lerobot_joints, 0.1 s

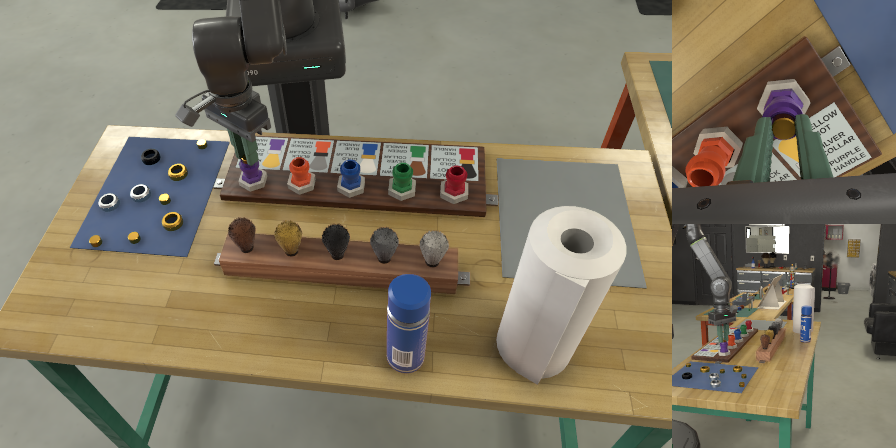R joints 0 41 109 0 30 42, 444 -68 857, 0 0 -100, -68 -73 0, 18. Torso joints 482. Camera 1212 88 1566, -64 -1 -77, 6 100 -6
{"j1.pos": 0.5, "j2.pos": 41.4, "j3.pos": 108.8, "j4.pos": -0.1, "j5.pos": 29.5, "j6.pos": 42.5, "grip.pos": 17, "t1.pos": 482.2}

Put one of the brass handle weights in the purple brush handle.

{"j1.pos": 0.4, "j2.pos": 41.4, "j3.pos": 108.8, "j4.pos": -0.1, "j5.pos": 29.6, "j6.pos": 42.3, "grip.pos": 12, "t1.pos": 482.2}
